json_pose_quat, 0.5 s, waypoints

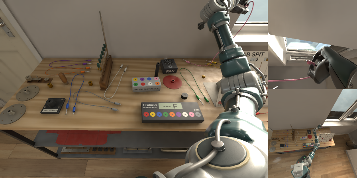R 407 -806 422, -54 -81 -23, 69 -59 43, 1, tips 19 34 106, 19 56 107, 7 45 62, -10 43 55, -22 42 51. Base. Camera 120 -46 594, 57 -33 -76, -51 -86 0
{"arm": {"position": [0.407, -0.806, 0.422], "rotation": [0.407, 0.758, 0.204, -0.467], "gripper": 0.001, "thumb": [0.019, 0.034, 0.106], "index": [0.019, 0.056, 0.107], "middle": [0.007, 0.045, 0.062], "ring": [-0.010, 0.043, 0.055], "little": [-0.022, 0.042, 0.051]}, "base": [0.000, 0.000, 0.000]}

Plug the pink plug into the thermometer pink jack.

{"arm": {"position": [0.416, -0.801, 0.436], "rotation": [0.411, 0.762, 0.225, -0.446], "gripper": 0.000, "thumb": [0.019, 0.040, 0.103], "index": [0.020, 0.050, 0.105], "little": [-0.021, 0.041, 0.051]}}
